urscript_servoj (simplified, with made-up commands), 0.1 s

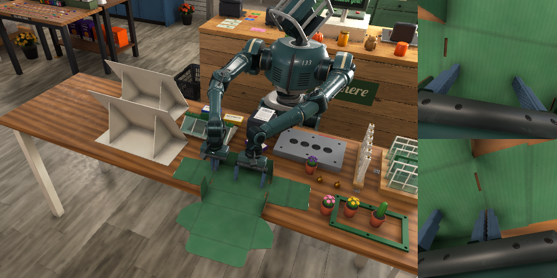R joints 90 12 -109 35 -74 81 17, 633 -177 32, -2 0 -100, 9 -100 0, 3. L joints 88 -11 -112 30 -82 68 45, 636 -23 17, 24 1 -97, 4 -100 0, 100. Torso joints 359. Base. Camera 1542 200 960, -72 -32 -62, -40 91 0
right: servoj([1.5735, 0.2027, -1.8941, 0.6177, -1.2933, 1.4059, 0.2939])
right: rq_move(247)
left: servoj([1.5337, -0.1984, -1.9468, 0.5253, -1.4397, 1.1830, 0.7867])
left: rq_move(23)
set_torso([0.359])
set_base([0.000, 0.000, 0.0000])

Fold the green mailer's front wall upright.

right: servoj([1.5550, 0.1957, -1.8885, 0.5890, -1.2914, 1.3880, 0.2660])
right: rq_move(243)
left: servoj([1.5159, -0.2090, -1.9473, 0.5009, -1.4350, 1.1868, 0.7641])
left: rq_move(22)
set_base([0.000, 0.000, -0.0001])
